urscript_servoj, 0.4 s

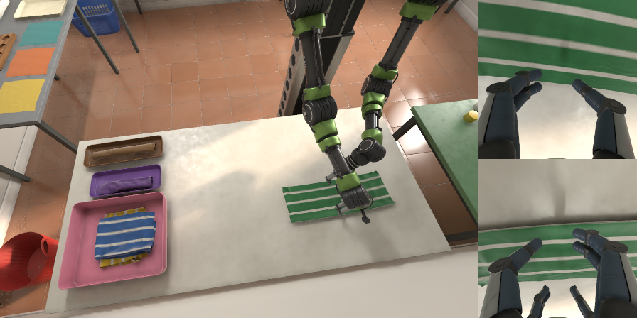R joints -8 39 44 39 -81 90, 677 -67 56, 1 -1 -100, 4 -100 2, 47, tips 0 -32 146, 12 31 147, -12 31 147. L joints -27 16 82 32 -73 115, 541 -66 56, 12 2 -99, 6 -100 -1, 47, tips 0 33 146, 12 -31 147, -12 -32 147. Torso joints 682. Base. Camera 844 -563 1057, -44 6 -90, 16 99 -1
servoj([-0.1454, 0.6878, 0.7690, 0.6877, -1.4133, 1.5729]) # right
rq_move(160) # right
set_thumb([0.000, -0.032, 0.146]) # right
set_index([0.012, 0.031, 0.147]) # right
set_middle([-0.012, 0.031, 0.147]) # right
servoj([-0.4749, 0.2716, 1.4278, 0.5505, -1.2655, 2.0069]) # left
rq_move(160) # left
set_thumb([0.000, 0.033, 0.146]) # left
set_index([0.012, -0.031, 0.147]) # left
set_middle([-0.012, -0.032, 0.147]) # left
set_torso([0.682])
set_base([0.000, 0.000, 0.0000])

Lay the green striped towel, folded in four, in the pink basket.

servoj([-0.1464, 0.7375, 0.5907, 0.7030, -1.3229, 1.4871]) # right
set_middle([-0.012, 0.032, 0.147]) # right
servoj([-0.4633, 0.3044, 1.2995, 0.5826, -1.2207, 1.9674]) # left
rq_move(159) # left
set_thumb([0.000, 0.032, 0.146]) # left
set_base([0.000, 0.000, 0.0001])
